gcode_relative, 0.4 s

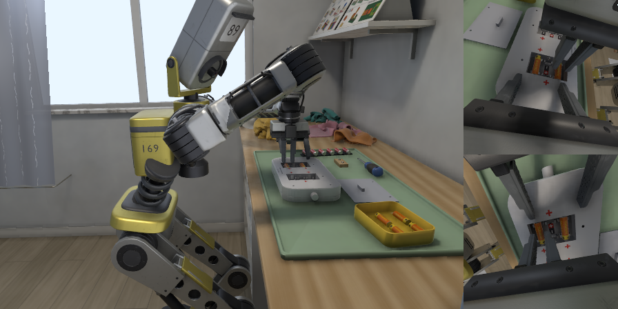R 331 59 70, 0 0 -100, 100 -1 0, 16. L 367 112 63, 0 -76 -65, -100 0 0, 70. Base. Camera 136 -999 383, 1 96 -27, 100 -2 -2

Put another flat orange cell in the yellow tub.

T1 G91 G1 X0.0 Y-0.3 Z-19.2
